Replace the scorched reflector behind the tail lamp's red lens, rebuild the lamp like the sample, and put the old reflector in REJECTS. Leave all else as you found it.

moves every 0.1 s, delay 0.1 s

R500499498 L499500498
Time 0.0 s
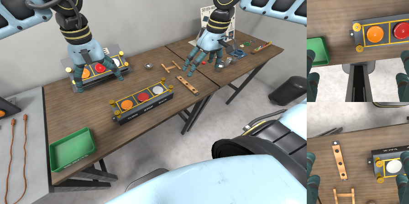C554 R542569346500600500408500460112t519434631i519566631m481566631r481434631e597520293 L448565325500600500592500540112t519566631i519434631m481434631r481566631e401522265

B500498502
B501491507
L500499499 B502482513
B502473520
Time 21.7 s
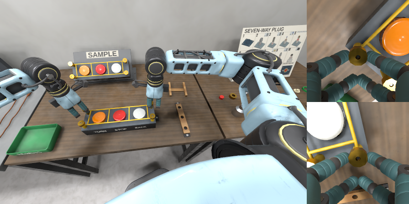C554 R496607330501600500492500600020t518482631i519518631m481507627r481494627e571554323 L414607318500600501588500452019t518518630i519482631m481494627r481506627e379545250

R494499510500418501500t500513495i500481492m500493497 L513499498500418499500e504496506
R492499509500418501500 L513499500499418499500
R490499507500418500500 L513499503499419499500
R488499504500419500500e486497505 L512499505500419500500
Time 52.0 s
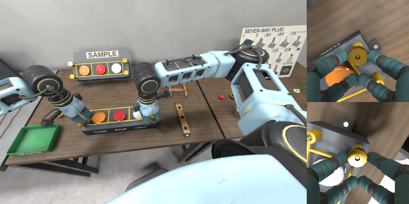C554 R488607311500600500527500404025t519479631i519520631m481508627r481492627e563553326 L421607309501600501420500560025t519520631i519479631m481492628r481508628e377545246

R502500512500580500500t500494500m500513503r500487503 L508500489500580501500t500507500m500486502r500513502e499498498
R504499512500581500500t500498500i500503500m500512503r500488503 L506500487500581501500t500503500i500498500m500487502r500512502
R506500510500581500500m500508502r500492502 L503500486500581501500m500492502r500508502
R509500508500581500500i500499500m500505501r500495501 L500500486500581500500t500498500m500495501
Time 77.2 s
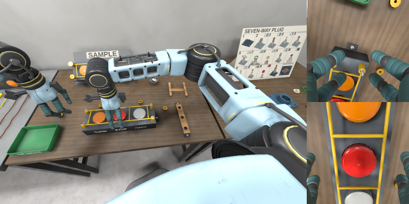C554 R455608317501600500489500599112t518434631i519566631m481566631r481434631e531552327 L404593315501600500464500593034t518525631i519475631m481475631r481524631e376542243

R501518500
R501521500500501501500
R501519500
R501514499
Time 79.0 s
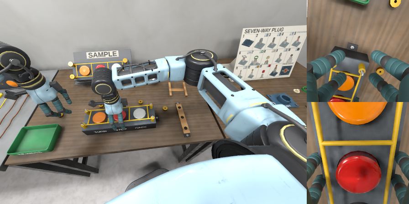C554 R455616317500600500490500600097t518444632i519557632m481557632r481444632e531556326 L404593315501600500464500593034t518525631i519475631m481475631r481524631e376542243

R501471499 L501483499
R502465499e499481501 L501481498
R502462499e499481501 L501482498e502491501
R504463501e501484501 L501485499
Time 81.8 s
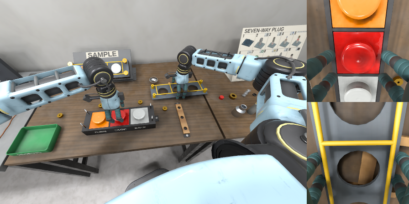C554 R531625367500600500488500599097t518444632i519557632m481558632r481444632e586555314 L454607317500600500490500600062t518539631i519461631m481461631r481539631e396545267

hold
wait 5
R500500499t500518502i500471502m500471502r500527502 L499508499
Rt500500501i500499500m500499500r500499500 L499516499
Rt500498500i500502500m500502500r500498500 L499520499
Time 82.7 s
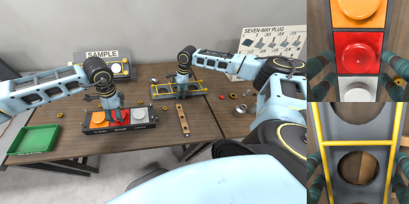C554 R531625367500600500488500599098t518444632i519558632m481558632r481444632e586555314 L454607317500600500490500600062t518539631i519461631m481461631r481539631e396546268

R499497499t500496500i500504500m500504500r500496500 L499518499
R499485499t500493500i500506500m500505500r500495500 L500513499
R499470498t500501500i500497501m500498501r500501500 Lt500494500i500506500m500506500r500494500
R499456497501499503500t500509501i500487502m500487502r500512502 Lt500488500i500512500m500512500r500488500
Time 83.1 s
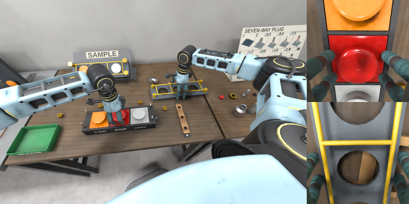C554 R531623367500600500488500599110t518437632i519563631m481563632r481438632e586554314 L454613317500600500490500600061t518539631i519461631m481461631r481539631e396549268

R497448494501499506500t500503499i500497499m500497499r500502499 L499501498t500488500i500512500m500512500r500488500
R493446489501498509500t500509499i500492499m500492499r500508499e506493495 Lt500497500i500505500m500504500r500495500e501497500
R488447483501498510500t500509499i500493498m500493498r500506498e512489492 Lt500495499i500510498m500510498r500491498
R482454475501498510500t500511499i500490499m500491499r500509499e511490491 Lt500490498i500518496m500517496r500483496
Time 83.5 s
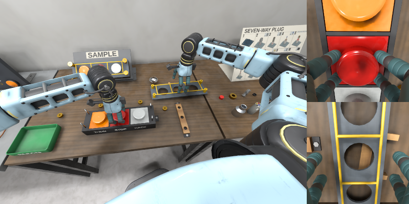C554 R530607365493600501487498599091t518447631i519554632m481554632r481446632e590551311 L454614317500600500490500600045t518530631i519469631m481469631r481530631e396548268

R475461468501498511500t500511500i500489500m500490500r500510500e510491491 Lt500487497i500520495m500520495r500481495
R470472462500498511500t500512500i500488500m500488500r500511500e509495492
R467481458500498511500t500512500i500488500m500488500r500511500e507497493 Li500518495m500518495
R465489455500498511500t500512500i500489500m500489500r500511500e506499494
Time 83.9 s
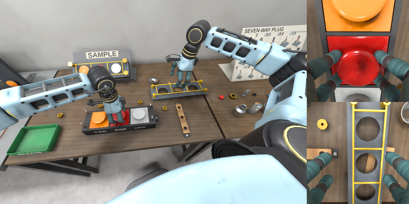C554 R522595356481598502485495599064t518461631i519541631m481542631r481458632e593549308 L454614317500600500490500600042t519529631i519471631m481471631r481529631e396548268

R464494454500498511500t500512500i500488500m500488500r500511500e505500495
R464498455500498511500t500512500i500488500m500488500r500512500
R466499457500498510500t500512500i500488500m500488500r500512500
R472500464500498508500t500512500i500487500m500487500r500513500
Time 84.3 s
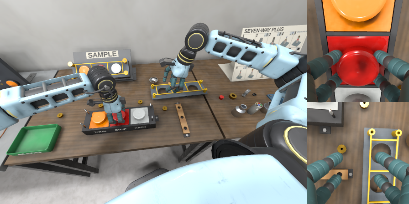C554 R510593342470595503484492598036t518476631i519528631m481528631r481471632e595549307 L454614317500600500490500600042t519529631i519471631m481471631r481529631e396548268

R478500472499499507500t500511500i500487500m500487500r500513500
R486500482t500505500i500489500m500488500r500512500
Rt500503500i500494500m500494500r500507500
Rt500503499i500496498m500496498r500504498
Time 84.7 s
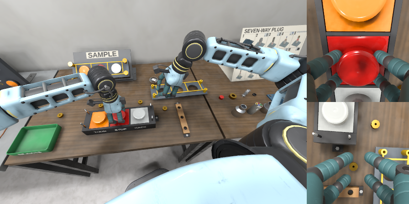C554 R504593334464593502484491598011t518487631i519514631m481514632r481485632e595549307 L454614317500600500490500600042t519529631i519471631m481471631r481529631e396548268

Rt500508497i500490495m500490495r500510495
Rt500501500i500499500m500499500r500502500
Rt500498501
Rm500503502
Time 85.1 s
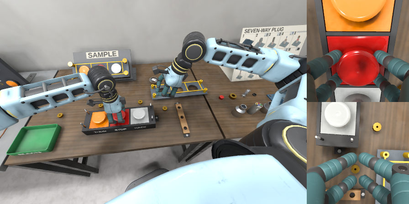C554 R503593334463593502484492598001t518491630i519509629m481509630r481491630e595549306 L454614317500600500490500600042t519529631i519471631m481471631r481529631e396548268

hold
hold
R498500498
hold
hold
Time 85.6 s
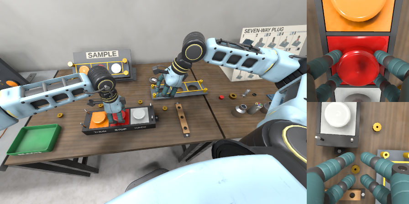C554 R503593334463593502484492598007t518489631i519511631m481511631r481489631e595549307 L454614317500600500490500600042t519529631i519471631m481471631r481529631e396548268

hold
R500499499
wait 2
L500493499
L499484499
L497467500
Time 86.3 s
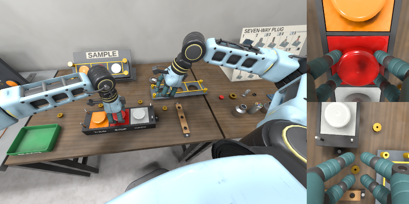C554 R503593334463593502484492598007t518489631i519511631m481511631r481489631e595549307 L454612317500600500490500600042t519529631i519471631m481471631r481529631e396547268

L492453501
L478444506
L463444511
L447456517
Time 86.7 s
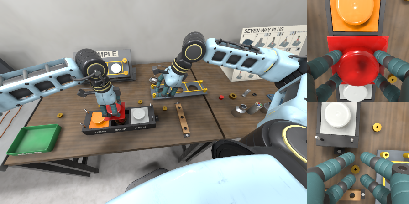C554 R503593334463593502484492598007t518489631i519511631m481511631r481489631e595549307 L448597320500600500490500600042t519529631i519471631m481471631r481529631e393541266

L436471521
L429485524
L425495525
L425505525
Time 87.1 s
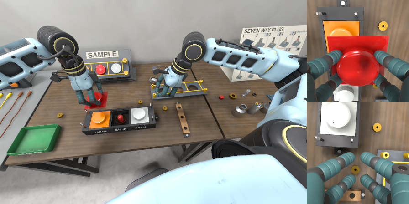C554 R503593334463593502484492598007t518489631i519511631m481511631r481489631e595549307 L428590327501600500490500600042t519529631i519471631m481471631r481529631e389539261

L426515524
L431529522
L439543520
L452558515
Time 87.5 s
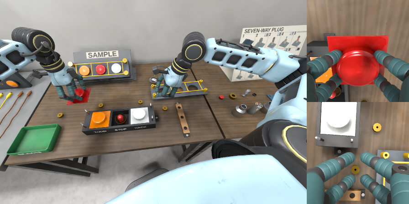C554 R503593334463593502484492598007t518489631i519511631m481511631r481489631e595549307 L406597336501600499490501600042t519529631i519471631m481471631r481529631e388543261

L465567511
L479568506
L489563502
L495549500
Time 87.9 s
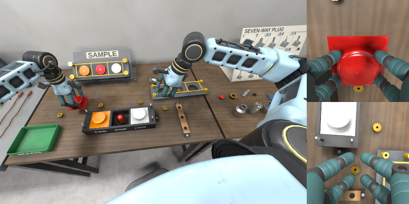C554 R503593334463593502484492598007t518489631i519511631m481511631r481489631e595549306 L397615339501600499490501599042t519529631i519471631m481471631r481529631e390550263

L499533499
L500518499
hold
hold
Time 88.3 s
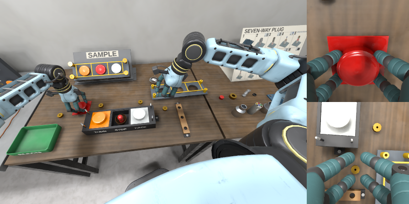C554 R503593334463593502484492598007t518489631i519511631m481511631r481489631e595549306 L396626339500600500490500600042t519529631i519471631m481471631r481529631e391557263

hold
Lt500492498i500514497m500513497r500486497
L500500498t500497499i500505499m500505499r500495499
Lt500501500i500499500m500499500r500501500
L500499499t500503500i500497500m500497500r500503500
L500493499t500505500i500495500m500495500r500505500
L501483498500499500500t500499500i500503500m500503500r500498500
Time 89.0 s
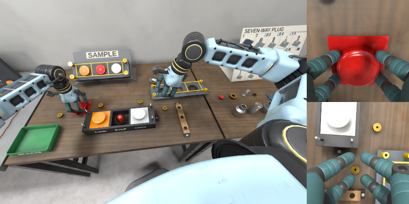C554 R503593334463593502484492598007t518489631i519511631m481511631r481489631e595549307 L396625339500600500490500600048t519532630i519468631m481469631r481532631e391556263

L504463497501495497500t500492499i500512498m500512498r500488498
L509446495501490493500t500486498i500520496m500520496r500480496
L522437491502486491500t500492501i500504501m500504501r500496501
L536438487502484489500t500498502i500502502m500501502r500498502e487476486
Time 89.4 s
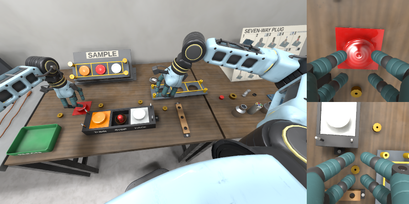C554 R503593334463593502484492598007t518489631i519511631m481511631r481489631e595549306 L399611338505600502482499598024t519522630i519481629m481482629r481519629e388551261

L553450482503483489500t500502501i500497502m500497502r500503502e487481486
L565465478503483488500t500495499i500509498m500509498r500491498e488486485
L573480475503483488500t500499500i500501500m500501500r500499500e490496488
L577491473503483488500t500495499i500507498m500507498r500493498e492501490
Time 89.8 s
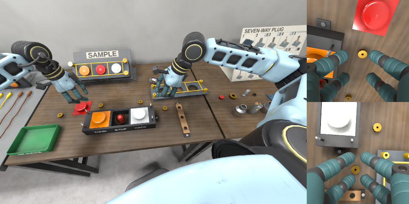C554 R503593334463593502484492598007t518489631i519511631m481511631r481489631e595549307 L414599333514599507466498594022t519521630i519482630m481482630r481519630e384546257

L579496473504483488500t500501501i500496501m500496501r500503501e496502495
L580500473505483488500
L577510473506483489500
L571520475506483489500
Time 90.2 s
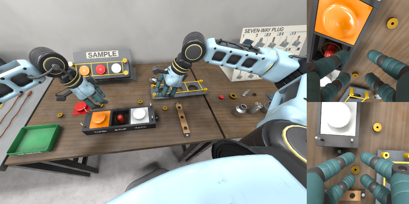C554 R503593334463593502484492598007t518489631i519511631m481511631r481489631e595549307 L442598325524596517446498584025t519521631i519480631m481480631r481520631e382546254

L553531480505485490500
L534536486505488491500
L518529492503492494500
L508517495502496496500
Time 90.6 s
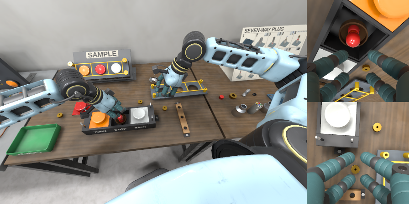C554 R503593334463593502484492598007t518489631i519511631m481511631r481489631e595549307 L456608320529592526434499575025t519521631i519479631m481479631r481520631e382551255

hold
L501502498
hold
hold
